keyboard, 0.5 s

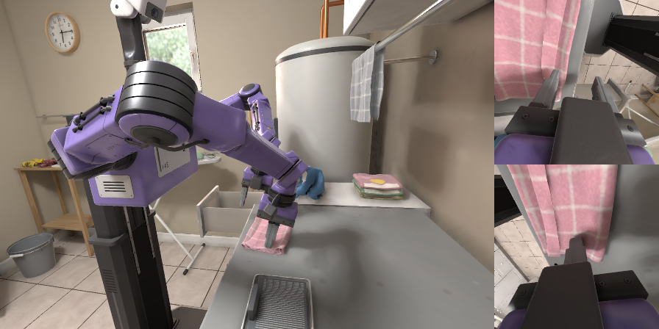R 37 355 532, -26 97 6, 94 26 -22, 0. L -2 320 689, -25 97 6, -94 -26 22, 60. Base. Camera 1222, -2 25 97, 100 6 0

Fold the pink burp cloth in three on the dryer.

L> d22 r11 w33
